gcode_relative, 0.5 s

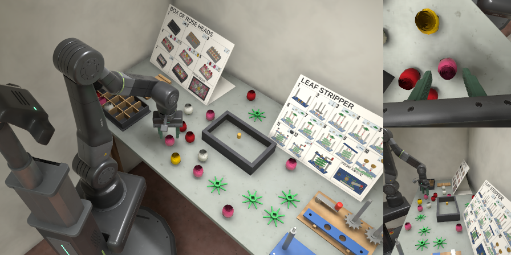R 308 -194 62, 0 0 -100, -26 97 0, 54. Base. Camera -513 -497 1151, 62 16 -77, 25 -97 0

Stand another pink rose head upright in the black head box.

G91 G1 X0.6 Y-0.6 Z-15.8 A0.1 B0.1 C0.0 S36.2
